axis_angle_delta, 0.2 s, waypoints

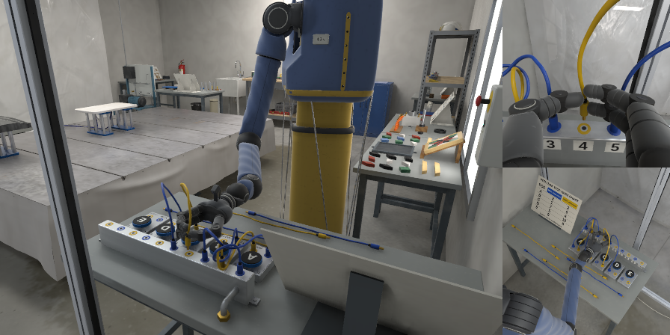R 917 -402 138, 94 -34 -6, -34 -94 -1, 1, tips 0 -15 160, 15 5 160, -15 12 160. Base. Camera 1641 -108 605, -93 -15 -34, -16 99 0

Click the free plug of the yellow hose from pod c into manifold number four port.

position: -0.7 0.0 -0.9; rotation: 0.57 0.82 -0.01 6.0; gripper: 0.0; thumb: 0.0 1.0 -0.6; index: 0.0 -0.6 -0.4; middle: 0.0 -0.8 -0.4
base: 0.0 0.0 0.0
